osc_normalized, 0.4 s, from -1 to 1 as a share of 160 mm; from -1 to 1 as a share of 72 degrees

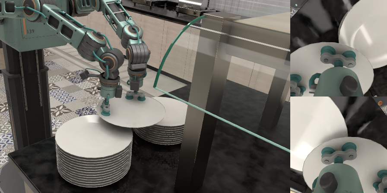R 696 -65 168, -5 -7 -100, -82 57 0, 40. L 689 87 169, -5 8 -100, 78 63 1, 0. Camera 1382 -607 657, -61 66 -44, 70 71 8

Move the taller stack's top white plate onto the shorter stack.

[0.007, 0.003, 0.017, 0.000, 0.000, 0.000, -1.00, 0.000, 0.000, 0.000, 0.000, 0.000, 0.000, 1.00]
